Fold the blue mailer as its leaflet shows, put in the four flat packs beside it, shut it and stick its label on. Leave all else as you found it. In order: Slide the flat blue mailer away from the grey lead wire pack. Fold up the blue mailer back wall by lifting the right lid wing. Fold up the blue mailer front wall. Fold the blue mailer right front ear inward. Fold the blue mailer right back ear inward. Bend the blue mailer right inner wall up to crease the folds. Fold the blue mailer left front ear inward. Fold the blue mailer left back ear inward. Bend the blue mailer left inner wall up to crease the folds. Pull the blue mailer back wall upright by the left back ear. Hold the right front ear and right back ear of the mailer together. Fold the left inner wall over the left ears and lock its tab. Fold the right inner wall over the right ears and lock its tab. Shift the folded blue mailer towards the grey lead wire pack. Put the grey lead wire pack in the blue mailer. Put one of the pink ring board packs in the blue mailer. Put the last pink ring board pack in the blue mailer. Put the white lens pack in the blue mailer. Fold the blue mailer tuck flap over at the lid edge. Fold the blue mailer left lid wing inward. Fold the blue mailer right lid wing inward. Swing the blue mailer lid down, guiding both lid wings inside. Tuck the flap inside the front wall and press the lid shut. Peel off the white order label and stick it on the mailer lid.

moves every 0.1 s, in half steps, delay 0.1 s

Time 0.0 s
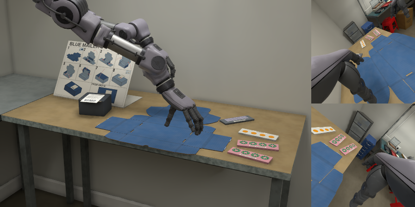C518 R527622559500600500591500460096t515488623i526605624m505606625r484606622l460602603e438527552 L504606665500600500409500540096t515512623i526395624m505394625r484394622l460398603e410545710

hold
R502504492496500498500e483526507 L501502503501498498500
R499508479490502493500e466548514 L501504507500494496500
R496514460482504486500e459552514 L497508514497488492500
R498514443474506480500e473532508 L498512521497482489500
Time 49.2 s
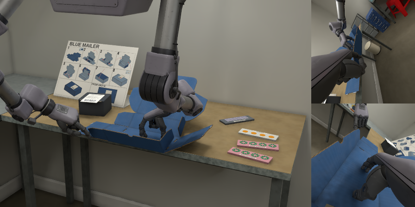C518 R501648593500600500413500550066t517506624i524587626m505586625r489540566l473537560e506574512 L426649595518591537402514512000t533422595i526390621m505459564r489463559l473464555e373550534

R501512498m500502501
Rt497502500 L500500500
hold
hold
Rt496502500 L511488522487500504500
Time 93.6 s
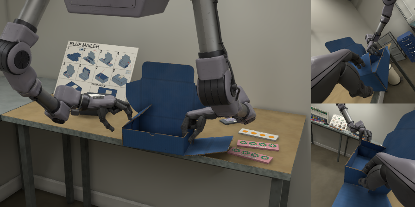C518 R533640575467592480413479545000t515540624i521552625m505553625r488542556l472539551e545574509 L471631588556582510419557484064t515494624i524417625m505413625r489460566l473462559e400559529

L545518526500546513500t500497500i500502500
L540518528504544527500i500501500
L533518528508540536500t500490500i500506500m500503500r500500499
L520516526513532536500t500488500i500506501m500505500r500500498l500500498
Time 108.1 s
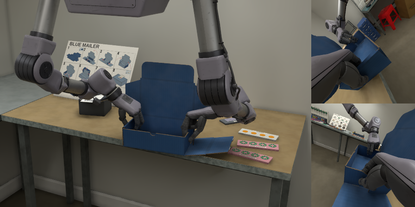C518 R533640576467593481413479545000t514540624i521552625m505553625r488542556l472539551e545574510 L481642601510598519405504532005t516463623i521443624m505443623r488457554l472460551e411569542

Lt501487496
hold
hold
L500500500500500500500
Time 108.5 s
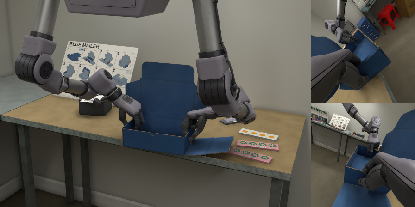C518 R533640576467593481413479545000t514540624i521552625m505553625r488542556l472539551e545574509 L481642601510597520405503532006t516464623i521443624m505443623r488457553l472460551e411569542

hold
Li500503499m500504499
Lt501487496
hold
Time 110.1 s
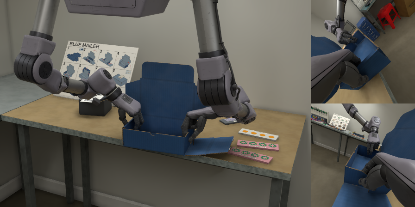C518 R533640576467592481413479545000t514540624i521552625m505553625r488542556l472539551e545574509 L480642601510597521405502532006t516463624i521442624m505442624r488456556l472460551e410569542

Li500499500m500499500
Lt500501500i500499500m500499500
Lt500501500i500498500m500498500
Lt500504500i500496500m500496500
Li500498500m500497500
hold
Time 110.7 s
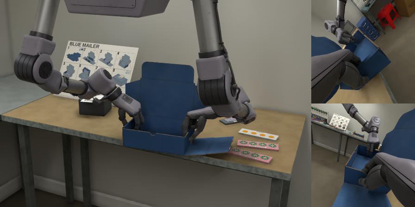C518 R533640576467592481413479545000t514540624i521552625m505553625r488542556l472539551e545574510 L480642601510597521405503532012t515466624i522439624m505439624r488457556l472460551e410569542

Li500501500
hold
hold
L500510500498500504500
L501520498495498506500
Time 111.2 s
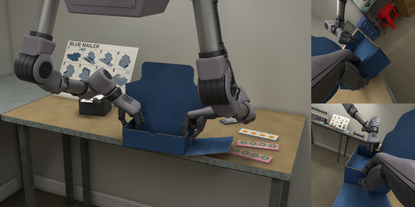C518 R533640576467592481413479545000t514540624i521552625m505553625r488542556l472539551e545574510 L480642601510597521405503532016t515468624i522438624m505437624r488457556l472460551e410569542

L502516496495498509500r500500501
L500502496498498512500r500500502
L500494496501498512500r500500503
L503488499501496507500
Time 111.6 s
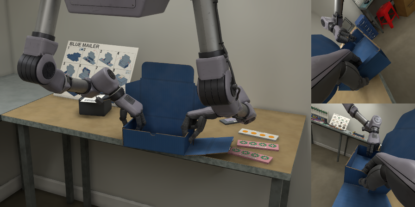C518 R533640576467593481413479545000t514540624i521552625m505553625r488542556l472539551e545574509 L481643600503598520405497531016t515468624i522438624m505437624r488457555l472460551e413569541

L502490501500498504500t500502500m500499500r500501503l500501502
Lr500501502
hold
Lt500501500i500498501m500499501r500501503l500501503
Li500497501m500499501r500501505l500501504
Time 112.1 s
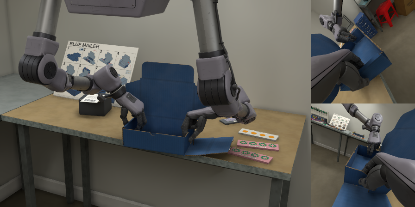C518 R533640576467592481413479545000t514540624i521552625m505553625r488542556l472539551e545574509 L481641600500598520405494530018t515470624i522438624m505436624r488458558l473461553e414569540

Lt500501500m500499501r500502506l500501505
L498500499r500501505
L499500497i500499500m500499500l500500502
Ll500500501
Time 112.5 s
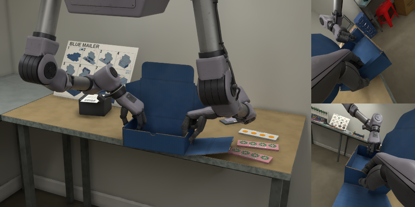C518 R533640576467592481413479545000t514540624i521552625m505553625r488542556l472539551e545574510 L481641600500598520405494530021t515471624i522436625m505435625r489460564l473462558e414569540

hold
hold
L501500498502498505500t500499500i500501500m500502500l500500501
L502500496503496511500t500496500i500503500m500505500
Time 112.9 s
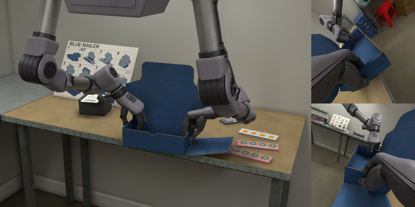C518 R533640576467592481413479545000t514540624i521552625m505553625r488542556l472539551e545574510 L481641600500598520405494530021t515471624i522435625m505435625r489460566l473462559e414569540

L502498496502498505500
Li500503500m500505500
L495500502497502492500t500502500i500503500m500505500
L495500502497502489500t500502500i500503500m500505500
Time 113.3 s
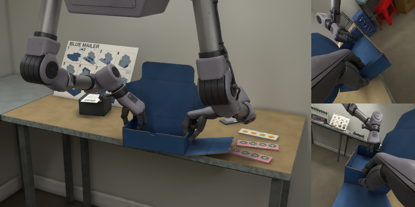C518 R533640576467592481413479545000t514540624i521552625m505553625r488542556l472539551e545574510 L481641599496598521405490528016t515469624i522438625m505439625r489460566l473462560e416569538

L495500502495504484500i500503500m500505500
L495500502496504482500i500503500m500505500
L492500503494504481500i500503500m500505500
L490500502494504481500i500504500m500501500
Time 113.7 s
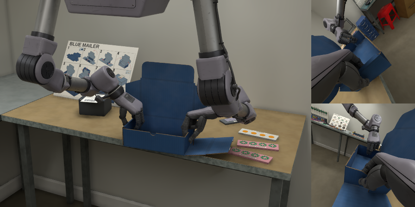C518 R533640576467592481413479545000t514540624i521552625m505553625r488542556l472539551e545574510 L481641599507598518405501531013t515471624i521441625m505445625r489460566l473462560e411569541

L492500503494504481500i500504500m500500499
L490502502492504480500i500504500
L492502503492504480500t500495499i500501499m500505498
L491502504496504482500t502482495i499507497m500511495r500500498l500500498
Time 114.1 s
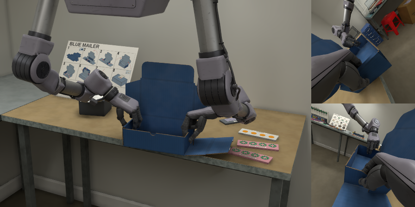C518 R533640576467592481413479545000t514540624i521552625m505553625r488542556l472539551e545574510 L480641599519597514407514533012t515471624i521444625m505444626r489460566l473462560e407569544

Lt503469488i499514493m500518491r500500497
L495500502500502496500t505464482i498519491m500522487l500500497
L496500500t504467482i498520490m500523486r500500497
Li498520490m500523486r500500497l500500498
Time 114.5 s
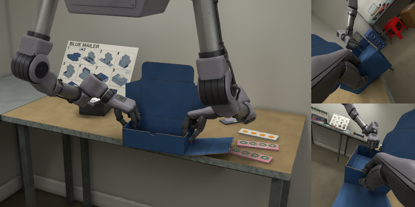C518 R533640576467593481413479545000t514540624i521552625m505553625r488542556l472539551e545574510 L480641600530595510409525535003t515463623i521445625m505445626r489460563l473462558e406569546

Lt505468483m500524486l500500498
Li498521490r500500497l500500498
L497500501499498502500t505471486i498518492m500522488l500500498
L498502499502498510500t504476490i499515494m500519490r500499497l500499498
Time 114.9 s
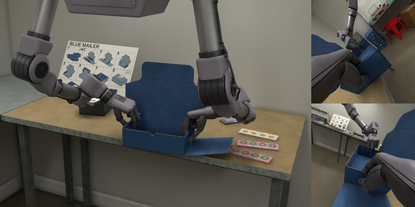C518 R533640576467593481413479545000t514540624i521552625m505553625r488542556l472539551e545574510 L480641600530595510410525535003t515463622i521445625m505445626r489460559l473462555e406569546

L501504498506496519500t503481492i499513495m500517491l500499498
L501506498508494524500t503483494i499512495m500515492r500499498l500499498
L501510498508494524500t502485495i499511496m500514493r500499499l500499498
L501516498505496521500t502486495i499509496m500513493r500499499
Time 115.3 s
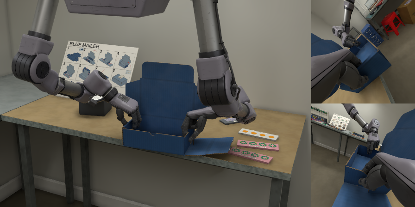C518 R533640576467593481413479545000t514540624i521552625m505553625r488542556l472539551e545574510 L480641600518597515406513533004t515464623i521445625m505446626r488458557l473461552e408569544

L498522499504496518500t502486495i499508497m500512494r500499499l500499499
L497526501t502486495i499507497m500511495l500499499
L496530500m500510496
L494530499t502487496i500506498
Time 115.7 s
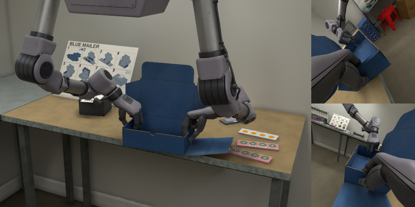C518 R533640576467593481413479545000t514540624i521552625m505553625r488542556l472539551e545574510 L481642600510598518405504531004t515466623i521447624m505447625r488457555l472460551e411569542

L494534499
hold
hold
hold
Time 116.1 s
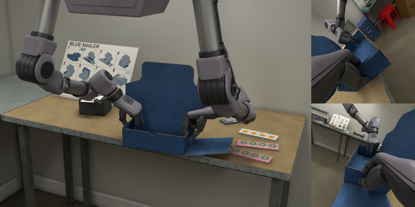C518 R533640576467593481413479545000t514540624i521552625m505553625r488542556l472539551e545574510 L481643600509598519405503531004t515467624i521448624m505448625r488457553l472460551e411569542

R497504496t504521491i499488495m500490494r500501500l500501500 L489516499
R496500495t503520492i499489496 L489502499t502484495
R495498493494504503500t503519493m500491495 L492500503497502501500
R493500492494506503500t503518493i499490496 L495502504497506501500
